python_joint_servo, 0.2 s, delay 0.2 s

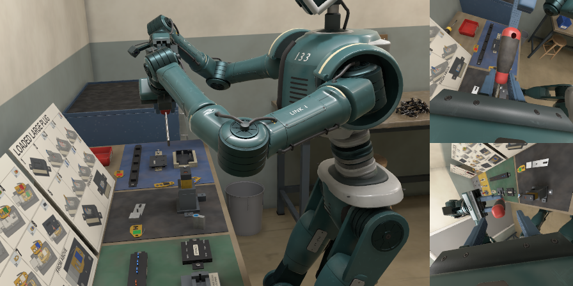R joints 66 47 -36 101 -64 85 53, 447 -133 335, -1 82 -57, 1 -57 -82, 65. L joints 76 30 -61 101 -79 67 -23, 451 -36 273, 0 -76 -65, -100 -1 1, 26. Torso joints 426. Base. Camera 451 1126 554, -10 -94 -31, -99 12 -4
right.servo_j([1.147, 0.826, -0.620, 1.763, -1.111, 1.489, 0.926])
right.gripper.move(0.065)
left.servo_j([1.326, 0.522, -1.067, 1.761, -1.378, 1.176, -0.403])
left.gripper.move(0.026)
torso.move(0.426)
base.move(0.000, 0.000, 0.000)

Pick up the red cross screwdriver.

right.servo_j([1.170, 0.787, -0.658, 1.755, -1.150, 1.485, 0.952])
left.servo_j([1.325, 0.524, -1.066, 1.761, -1.375, 1.176, -0.407])
left.gripper.move(0.000)
